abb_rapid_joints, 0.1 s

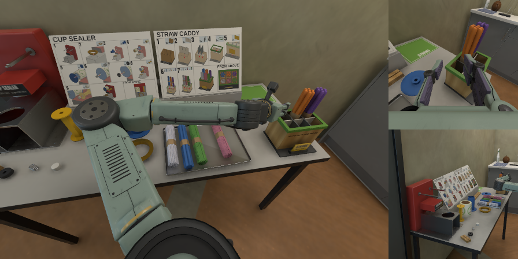R joints -32 98 85 131 -39 -44 103, 642 -400 194, 48 -79 -37, -82 -56 13, 46. Torso joints 568. Base. Camera 235 -14 549, 69 -12 -72, -17 -98 0
MoveAbsJ [-31.5,98.3,85.4,130.8,-38.7,-44.3,102.7], vmax, fine, tool0;
g_MoveTo 46.3;
Set_torso [568.2];
Set_base [0.0,0.0,0.0];

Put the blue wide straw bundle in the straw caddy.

MoveAbsJ [-34.4,106.2,84.8,128.2,-57.6,-41.4,108.6], vmax, fine, tool0;
Set_torso [569.1];
Set_base [0.0,0.2,0.0];
